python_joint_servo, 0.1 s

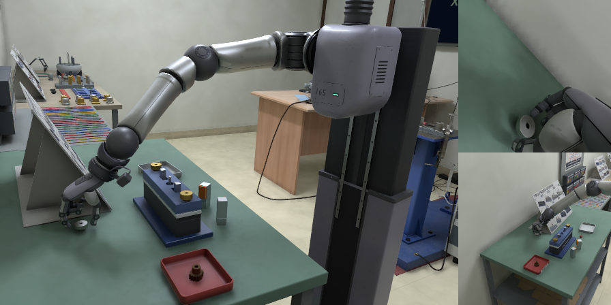R joints 86 23 45 50 74 32 -105, 667 -216 19, 0 0 -100, 93 -35 0, 25, tips 12 14 104, 13 65 105, 5 37 62, -8 34 56. Torso joints 826. Base. Camera 886 547 436, -61 -73 -31, -78 63 5
arm.servo_j([1.500, 0.396, 0.786, 0.880, 1.299, 0.554, -1.826])
arm.gripper.move(0.025)
arm.move_thumb(0.012, 0.014, 0.104)
arm.move_index(0.013, 0.065, 0.105)
arm.move_middle(0.005, 0.037, 0.062)
arm.move_ring(-0.008, 0.034, 0.056)
torso.move(0.826)
base.move(0.000, 0.000, 0.000)

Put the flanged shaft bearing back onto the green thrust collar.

arm.gripper.move(0.017)
arm.move_thumb(0.013, 0.018, 0.104)
arm.move_index(0.013, 0.060, 0.105)
arm.move_ring(-0.008, 0.034, 0.055)
